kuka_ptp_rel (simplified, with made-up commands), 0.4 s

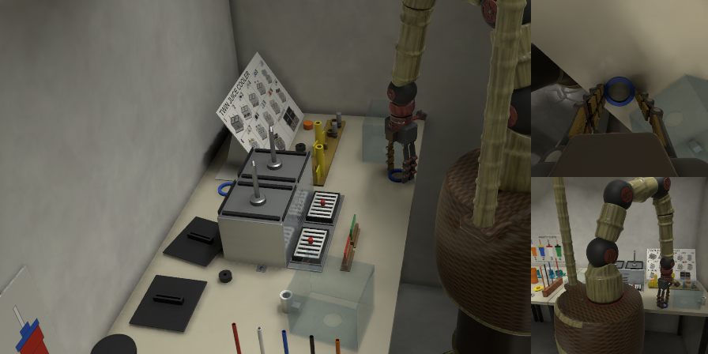R joints 6 22 44 103 1 11 -96, 460 -46 23, 0 0 -100, 100 -1 0, 62. Torso joints 337. Base. Camera -666 1104 1164, 70 -42 -58, -57 -82 -10

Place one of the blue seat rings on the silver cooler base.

PTP_REL {A1 -3.28, A2 -3.76, A3 -2.02, A4 1.94, A5 -0.55, A6 3.82, A7 4.87}
GRIP(59.2)
